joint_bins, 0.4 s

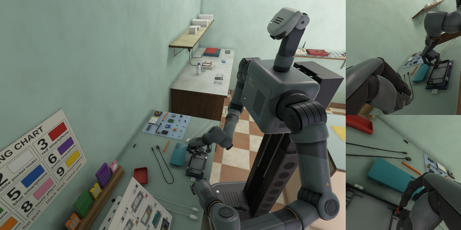R joints 0 12 -62 106 -32 -98 92, 382 -25 855, 0 0 -100, 83 -56 0, 0, tips 17 35 107, 25 56 109, 6 44 63, -13 42 57. L joints -12 37 14 95 -79 85 99, 408 284 981, 8 -43 -90, -34 84 -43, 0, tips 16 -41 123, 24 -52 125, 6 -50 124, -13 -52 121. Torso joints 757. Base. Camera 530 687 1687, -3 -80 -60, -100 6 -3

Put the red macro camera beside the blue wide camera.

124 133 130 133 134 138 127 0 128 128 128 128 128 128 128 128 128 128 128 128 128 128 128 128 128 128 128 0 128 128 128 128 128 128 128 128 128 128 128 128 128 128 128 128
